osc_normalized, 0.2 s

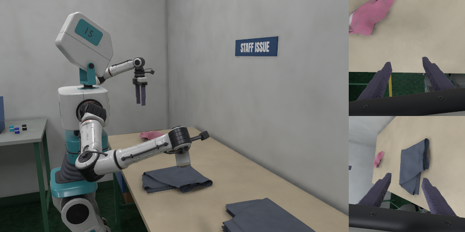R 347 -469 1052, 37 77 -52, -7 -54 -84, 73. L 431 337 1133, 0 0 -100, 10 -99 0, 73. Base. Camera -100 -1439 1441, 39 90 -21, 92 -40 -2

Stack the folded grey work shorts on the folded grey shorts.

[0.058, 0.066, -0.024, -0.049, 0.028, -0.001, -0.14, -0.021, -0.086, -0.054, -0.008, 0.007, 0.161, -0.15, 0.000, 0.000, 0.000]
